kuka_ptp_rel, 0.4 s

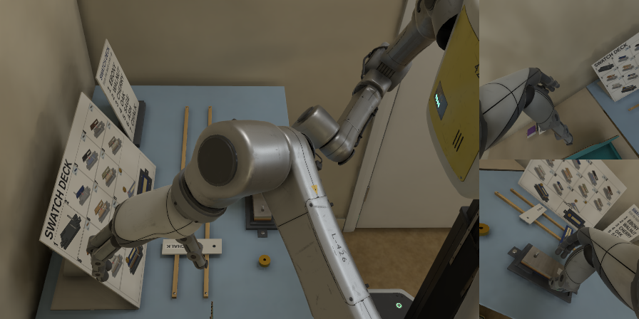R joints 1 36 -54 123 -13 -75 64, 431 -170 58, 2 0 -100, 100 1 2, 54, tips 13 16 134, 26 85 135, 7 86 136, -11 44 70. L joints 51 64 -25 125 60 -98 56, 617 301 479, 0 0 -100, -100 0 0, 104, tips 9 10 133, 25 -112 135, 6 -113 135, -11 -113 131. Torso joints 922. Base. Camera 527 689 1076, -3 -69 -73, -100 2 2

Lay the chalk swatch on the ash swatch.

R: PTP_REL {A1 10.76, A2 5.53, A3 -3.17, A4 1.03, A5 14.87, A6 7.75, A7 -12.25}
R: GRIP(53.6)
L: PTP_REL {A1 -0.07, A2 -0.03, A3 -0.04, A4 -0.05, A5 -0.08, A6 0.08, A7 -0.05}
